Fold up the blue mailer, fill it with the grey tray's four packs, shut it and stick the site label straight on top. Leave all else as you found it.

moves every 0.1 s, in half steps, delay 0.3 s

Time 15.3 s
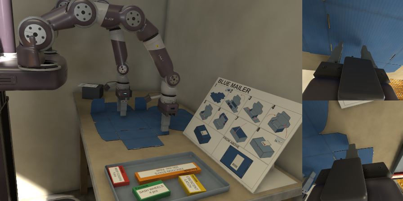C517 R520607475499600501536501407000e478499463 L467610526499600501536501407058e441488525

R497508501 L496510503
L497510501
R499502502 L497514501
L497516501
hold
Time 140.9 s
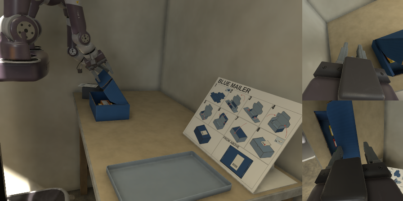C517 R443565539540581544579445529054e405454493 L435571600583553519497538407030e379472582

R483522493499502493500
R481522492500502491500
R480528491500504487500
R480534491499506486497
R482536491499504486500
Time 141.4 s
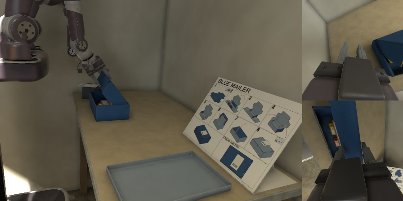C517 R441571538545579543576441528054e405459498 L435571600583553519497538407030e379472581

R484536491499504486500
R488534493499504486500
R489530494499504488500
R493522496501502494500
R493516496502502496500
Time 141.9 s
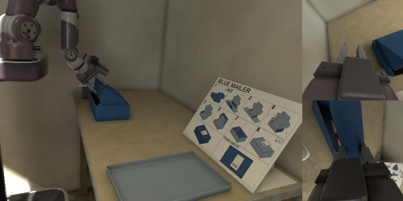C517 R436581536558571539568431526052e401470509 L435571600583553519497538407030e379472581

hold
R499502497500500500500
R499500497
hold
R501502498500500504504 L498498499496498498500
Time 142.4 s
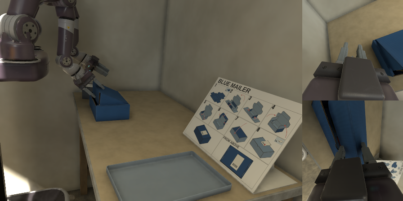C517 R435584536560570539566429524052e400475512 L435571600583553519497538407030e379472581

R500504500494498520500 L496502503478484490500
R498508499490496536514 L495504509459470483500
R492506498488498543500 L493506512446460478500
R483504493487500541500 L492504514439458474500
R480512491489500528500 L490504515437458473500
R482522491493498517500 L490506515437460473500
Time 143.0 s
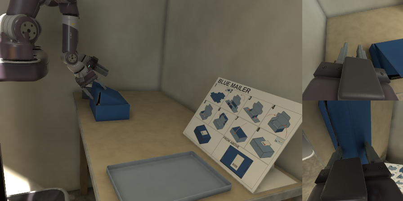C517 R434585536544583535579446529070e405469508 L434572602585549522518511402030e380475584

R486528492 L490506515436460470500
R488536493 L491504516435462469500
R488542493 L491506516435462469500
R490546493495500509500 L493508517436464468500
R499524502 L494506515437466469500
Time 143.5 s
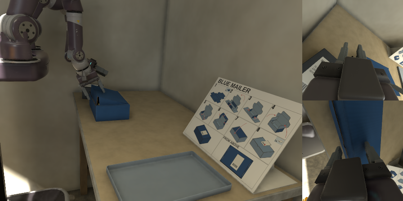C517 R432588535535588532584455531072e407470508 L431573606587541527546448428030e381481590

R498512499 L493504512442470469500
R498508499 L493502510449474473500
R498508499 L494502508458480477500
L495500504475488487500
hold
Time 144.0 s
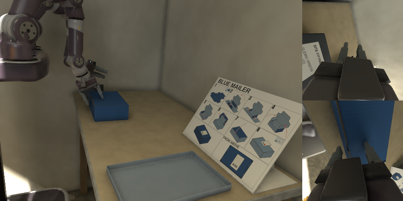C517 R431596534532590530585459532070e408475510 L430576610589533533540410483030e381488594

hold
R499504497
R499506497
hold
R498502499
R498490499
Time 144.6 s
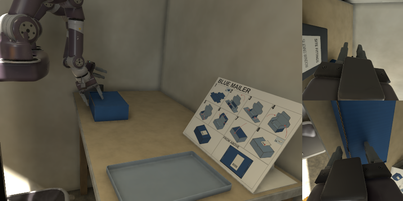C517 R431596534532590531585459532070e408476511 L429576611589531534535406495030e381489595

R498474499
R500444500
R506424501504498502483
R534428509511494501500
R567444518521488500470
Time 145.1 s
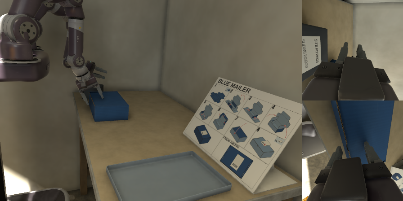C517 R431590534532590530585459532070e407470508 L429576611589531534535406495030e381489595

R591462526527486496500
R599476528532484495481
R597482527534484491500
R591484526533486488487
R578484524531488489500
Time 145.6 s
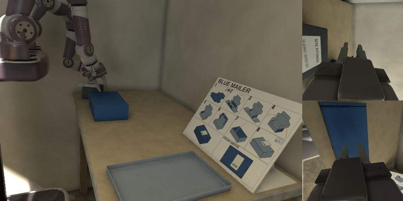C517 R446578539529583547582453533018e417465496 L429576611589531534535406495030e381489595

R563486518525490491500
R536492510514494494500
R512496504
hold
hold
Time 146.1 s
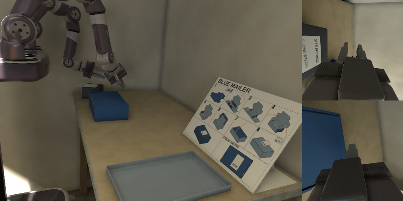C517 R467574545528566569575440528000e430472491 L429576611589531534535406495030e381489595

R498498499
B499500500
B493497500
B483491500
B471484499
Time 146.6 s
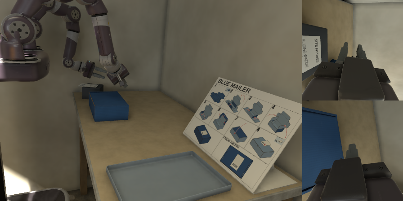C517 R467574545528566570574439528000e430472491 L429576611589531534535406495030e381489595

B459479499
B451475499
B447473499
B446472498
B447473498
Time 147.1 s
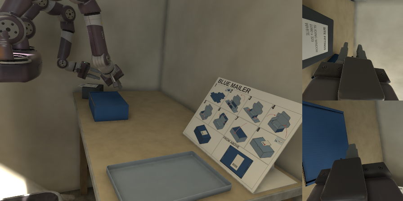C517 R455574530528566570574439528000e417472476 L417576596589531534535406495030e368489580

B452476499
B461480499
B471485499
B483492500
L504502505500500500500
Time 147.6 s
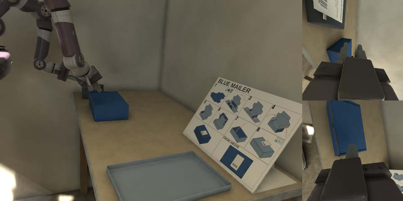C517 R437574509528565570574439527000e398472454 L399575574589531533535406494030e350489557

hold
hold
hold
hold
hold
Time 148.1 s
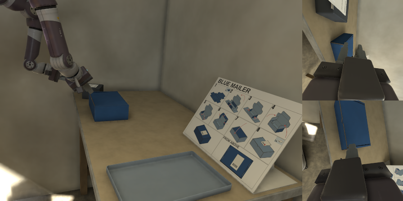C517 R433574504528566570574439527000e395472451 L396576570589531533535406495030e347489554

hold
L500500500
hold
hold
L484502530498500499500
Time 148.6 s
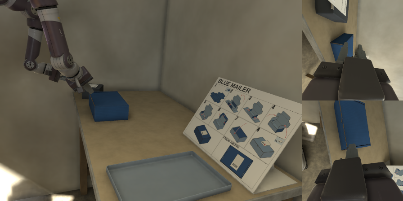C517 R433574504528566570574439527000e395472450 L395576570589531533535406494030e347489554

L469506563
L461510583497498496500
L460512590496498495500
L460510590496500495500
L459512587497500494500
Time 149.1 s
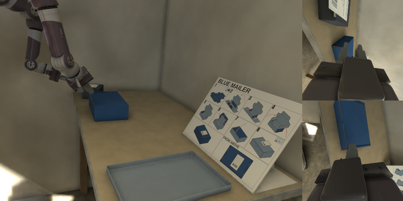C517 R433574504528566570574439527000e395472450 L390577581589530533533406496030e338491562

L463520582497498492500
L470528575497498492500
L486538549498500495500
L497544523499500497500
L502530505
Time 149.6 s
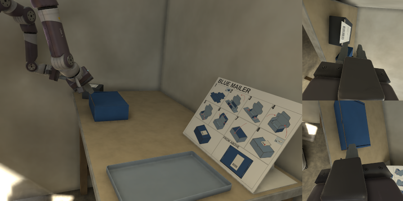C517 R433574504528566570574439527000e395472450 L381582603591526532528404499030e324501574

L501512498
hold
L499498497
hold
hold
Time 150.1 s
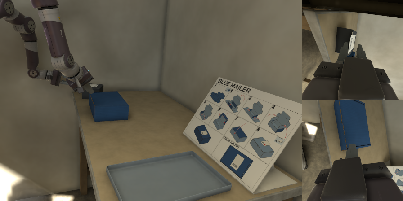C517 R433574504528566570574439527000e395472450 L380590608592524532526403499030e324508576

hold
hold
L500496496
hold
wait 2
L511510492500498500496
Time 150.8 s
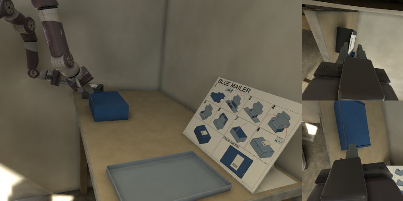C517 R433574504528566570574439527000e395472450 L380590608591524532526403499030e324508575

L524520488500498500492
L535518489
L539508494500498500492
L533502497
L524498497
hold
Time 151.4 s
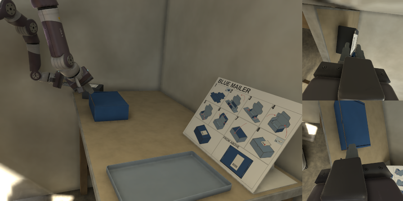C517 R433574504528566570574439527000e395472450 L387594606591524533526403500014e330512574

L504496497
hold
L499498497500500500486
hold
hold
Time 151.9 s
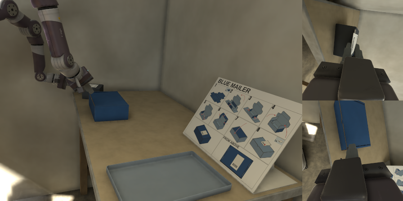C517 R433574504528566570574439527000e395472450 L391594606591525534526403500014e333512573

hold
L496500498
L499490497
L499474497
L502454496
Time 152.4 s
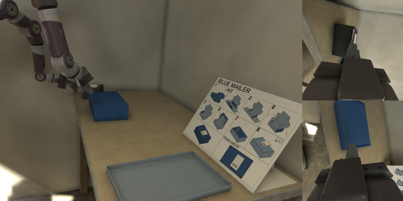C517 R433574504528566570574439527000e395472450 L391593606591523534525403500000e333512573

L502444496
L502438496
L501440498
L498448499
L496464498
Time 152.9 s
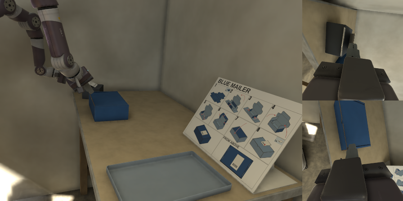C517 R433574504528566570574439527000e395472450 L391580606591525534526404500000e333500572

L496482498
hold
hold
hold
R520502508 L520498463497498505500
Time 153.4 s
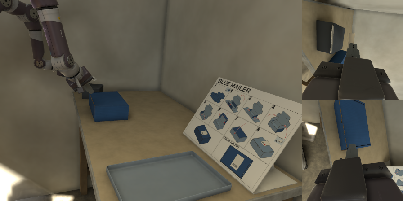C517 R433574504528566570574439527000e395472450 L391574606591525534526403500000e332493570

R543508521 L541500427493492512500
R558512526 L557500405493488517500
R564510529 L562502395493486517500
R566510530501502498500 L564504391495484513500
R565508532 L561504392498484508500
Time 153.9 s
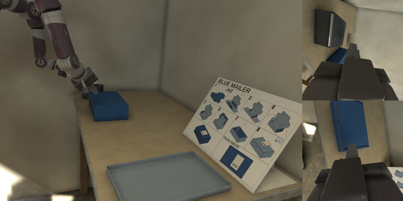C517 R441576508528566570574439527000e399476452 L399574594587533537533406505000e342488562

R565508532 L560502394500484504500
R565512532 L562500395502484501500
R560518527 L563502393505484496500
R551524523 L563502393508484493500
R539528516 L560502398510484489500
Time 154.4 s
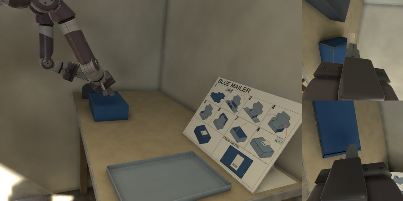C517 R460580519528566570574439527000e406486456 L418576563577539550538408513000e364484533

R527528510 L554500406509486487500
R514516503 L541500422507490486500
R503504499 L531500442507494488500
L517500468
L507498488502500496500
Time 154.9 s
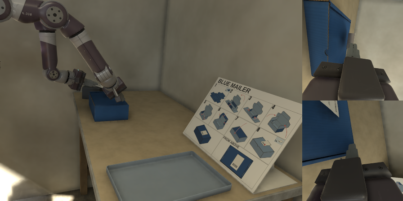C517 R468586522529565570574439527000e410498458 L433577539574527562527404510000e374493504

L502498496
hold
hold
hold
hold
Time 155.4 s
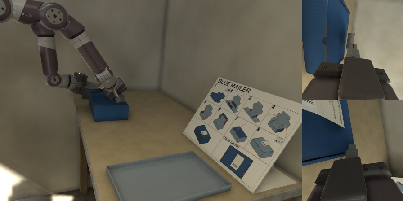C517 R468586522529565570574438527000e410498458 L435577536574524563524403508000e375496500

L497498501
L496498503
L496498503
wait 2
R499504497 L504512502
R499510493 L509526505
